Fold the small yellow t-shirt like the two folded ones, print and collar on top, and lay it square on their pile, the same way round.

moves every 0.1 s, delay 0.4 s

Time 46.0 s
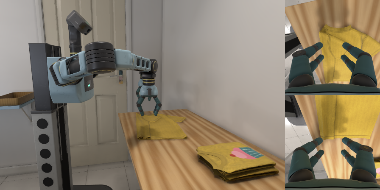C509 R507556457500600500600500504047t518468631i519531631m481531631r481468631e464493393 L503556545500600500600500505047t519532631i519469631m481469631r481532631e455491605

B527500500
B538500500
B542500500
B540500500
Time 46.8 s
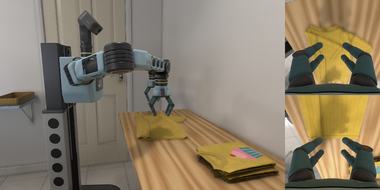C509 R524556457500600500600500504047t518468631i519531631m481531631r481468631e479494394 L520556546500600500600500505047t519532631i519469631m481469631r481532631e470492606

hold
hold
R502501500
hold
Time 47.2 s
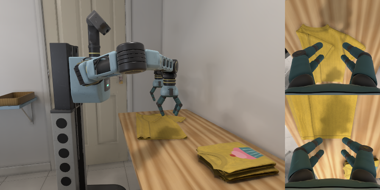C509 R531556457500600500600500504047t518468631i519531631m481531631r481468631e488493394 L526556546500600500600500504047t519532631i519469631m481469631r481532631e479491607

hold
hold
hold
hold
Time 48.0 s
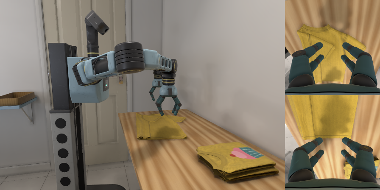C509 R530556457500600500600500504047t518468631i519531631m481531631r481468631e488493394 L526556546500600500600500505047t519532631i519469631m481469631r481532631e479491606

R518515501 L532515487500514501500
R517515501t500504499i500494499m500493499r500507499 L532514487500514501500t500499500
R516514502500500500500t500501500i500500501m500499500r500501500 L531514487500514500500i500501500r500499500
R515514502t500504499i500494499m500494499r500506499 L531514486500514500500t500496499i500507499m500506499r500493499
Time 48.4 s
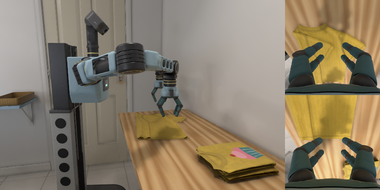C509 R532558458500600500600500504046t518469631i519531631m481531631r481468631e489494395 L530558544500600500600500498046t519531631i519469631m481469631r481531631e481492604

R516514502500500501500t500500501i500501501m500501501r500499501 L531515486500514499500t500499500i500501500m500501500r500499500
R517514501 L532515487500514499500t500495499i500507499m500507499r500493499
R517515501 L532515487500514499500t500500501i500499500m500499500r500501500
R516514502500499500500i500501500m500501500r500499500 L531514487500514500500
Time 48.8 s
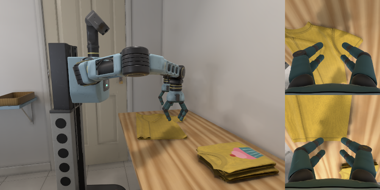C509 R540564458498600500600502504041t518471631i519529631m481528631r481472631e493497399 L543564539498600500598502479043t519530631i519471631m481470631r481530631e491496593

R516514502t500501500i500499500r500501500 L531514487500514500500m500498501
R516514502 L531514486501514500500
R516514501500500500500 L530514487501513500500
R511509501 L520510491500509499500
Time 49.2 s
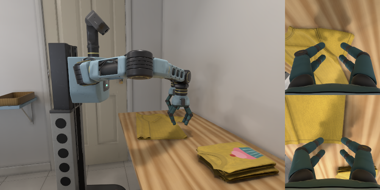C509 R545569458497600500600503504041t518471631i519529631m481528631r481471631e495499402 L553569535497600501593503465037t519528631i519474631m481473630r481526631e496499585

L510505496
Lt500499499
hold
hold
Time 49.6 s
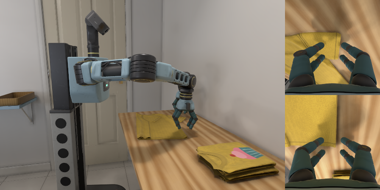C509 R552574459496600500600504505040t518472631i519528631m481529631r481472631e499503408 L565574530496600502586505449040t519529632i519472631m481471631r481528631e501506567

hold
hold
L498499500
L497498501
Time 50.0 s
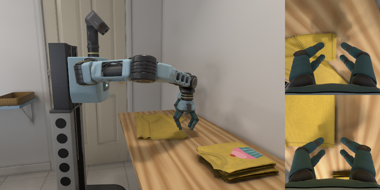C509 R552574459497600500600503505040t518472631i519528631m481529631r481472631e499503408 L566574530497600501585503448039t519528631i519472631m481471631r481528631e502507567

hold
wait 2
R497508501 L499509500
R496517501 L499518500
R496522501 L498522500
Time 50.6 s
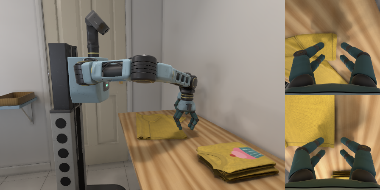C509 R552574459497600500600503505040t518472631i519528631m481529631r481472631e499503408 L566574530497600501585503448039t519528631i519472631m481471631r481528631e501506567

R497520500 L498520500
R498515500 L498516500
R498512500 L498512500
R499508500 L499508500
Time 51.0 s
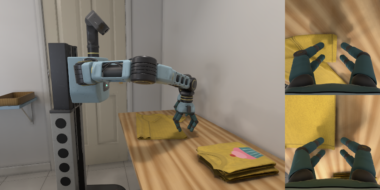C509 R551579459497600500600503505040t518472631i519528631m481529631r481472631e499505408 L566579530497600501585503448039t519528631i519472631m481471631r481528631e502509566

R499506501 L499505501
L499503501
R499502501
hold
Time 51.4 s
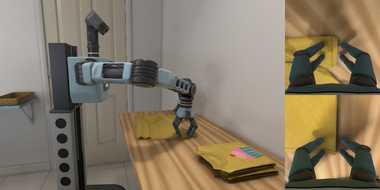C509 R551584459497600500600503505040t518472631i519528631m481529631r481472631e499507408 L566584530497600501585503448039t519528631i519472631m481471631r481528631e502511565

Rm500499500 Lt500501501m500501500
Li500500501
Ri500501500r500499500 Lr500500501
hold
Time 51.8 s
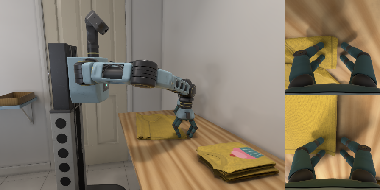C509 R551584459497600500600503505039t518472631i519528631m481528631r481472631e500507409 L566584530498600501585503448039t519528631i519472631m481472631r481528631e502512565

Rt500501500i500499500m500499500r500501500 Lt500500501i500501500
R498502500t500507498i500490498m500490498r500510498 L498502501t500493499i500511498m500511498r500490498
R497502500t500514496i500480494m500480494r500521494 L497502502t500486496i500521494m500521494r500479494
R496501500t500522492i500468487m500468487r500532487 Lt500477491i500533486m500533486r500467486
Rt500524490i500466482m500466483r500535482 L496501502t500476490i500533483m500533483r500467483
R496499500t500516495i500478490m500479490r500522490 L496500502t500486496i500519492m500519492r500482492
R496499500t500509498i500489496m500486495r500515494 L496499502t500493499i500509497m500512496r500489496
R496500500t500504500i500494499m500491498r500509498 L496499502t500497501i500504500m500506499r500494499
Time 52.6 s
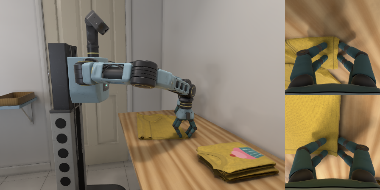C509 R551585459497600500600503505010t519485628i519511627m481512627r481489627e499507408 L565585530497600501585503448009t519515628i519489627m481489627r481511627e502512566

R496500500t500492504i500513506m500510505r500489505 L496499502t500508504i500488505m500489505r500510505
Rt500490504i500516506m500512505r500487505 Lt500509504i500486506m500487505r500511505
R496500500t500494503i500509504m500506503r500494503 L497500502t500507503i500490505m500492504r500508504
R496500500t500503499i500493498m500492498r500507498 L496501502t500498500i500504500m500504500r500496500
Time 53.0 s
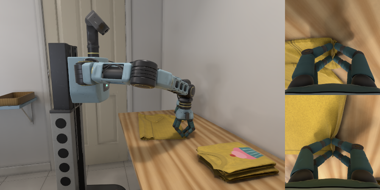C509 R550585459497600500600503505000t518490627i519505626m481509627r481492627e499507408 L565585530497600501585503448001t519511628i519494626m481492627r481509627e501511567

R496501500t500513495i500479491m500480491r500519492e501497502 Lt500490496i500515494m500516494r500484494e500503501
R497501500t500519491i500469483m500470483r500529484 L496502502t500481492i500527486m500527486r500472486
R497500500t500520490i500470481m500471481r500529481 Lt500477488i500532479m500532479r500468479
Rm500470480r500529480 L497500502r500470480
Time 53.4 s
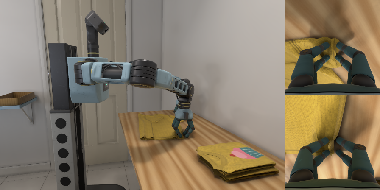C509 R548585459497600500600503505014t518484630i519515630m481515630r481487630e499507407 L564584531497600501585503448015t519517631i519486631m481485631r481516631e501511568

R496500500 L496500501
R496500501t500519490 L496500502m500529480
R496500501r500530480
hold
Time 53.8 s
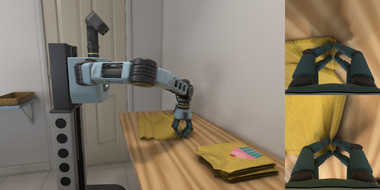C509 R548585459497600500600503505000t518490628i519506627m481508628r481492628e499506407 L563585531497600501585503448000t519510628i519494628m481493628r481509629e501511570

L498500501
hold
hold
hold
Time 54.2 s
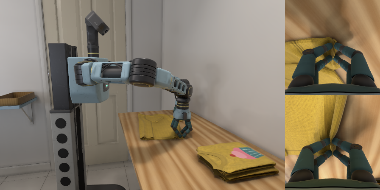C509 R547585459497600500600503505000t518490628i519505627m481508628r481493628e498506406 L562585532497600501585503448000t519510628i519494628m481493628r481508629e501511571

R499500500
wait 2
R499497500 L498492500500498500500e501494498
R498494500 L497484500500495500500
R498491500500500499500 L497477501500493499500
R498490500 L495476501500492499500
R498490500500500498500 L494474500499491498500
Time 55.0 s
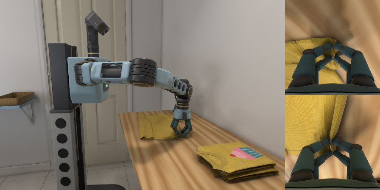C509 R547585459497600500600503505000t518490628i519505627m481509628r481493628e498506406 L562585532497600501585503448000t519510628i519493628m481493628r481508629e501511571

R497491500500500498500 L492475500499490498500
R496492500500500497500 L491475500499490498500
R496492500500500497500 L489477500499490498500
R495493500500500496500 L486478500499489497500
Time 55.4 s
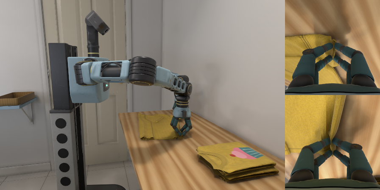C509 R547582459498600500600502505000t518490628i519505627m481509628r481493628e498504405 L561576532498600501590502457000t519510628i519493628m481493628r481508629e500505574

R495493500500500495500 L483479500499489496500
R493494500500500495500 L479480499499488496500
R493495500500500494500 L477482499498488496500
R493496500501500494500 L476485499499488496500
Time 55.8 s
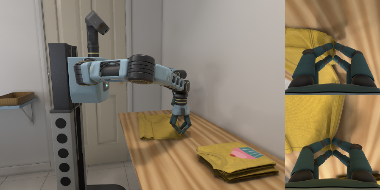C509 R546579459502600500600498505000t518490628i519505627m481509628r481493628e496502403 L558568532502600500595498468000t518510628i519494628m481493628r481508629e498500580

R493496500501500494500i500473481 L475488499499488495500
R492496499500500494500 L474490498499487495500
R491497499500500494500 L473491498499487495500
R491497499500500493500 L471493499500487495500
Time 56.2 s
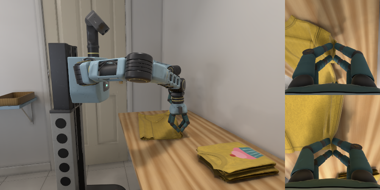C509 R544578459508600500600492505000t518490628i519505627m481509628r481493628e495501401 L552562531507600499598493481000t518510629i519494628m481493628r481508629e495496585

R492497500501500493500 L471495499500487495500e491489509
R492498500501500493500 L471497498500487495500
R491499500500500494500 L472499498500487495500
R491500500500500494500 L472502498501487495500
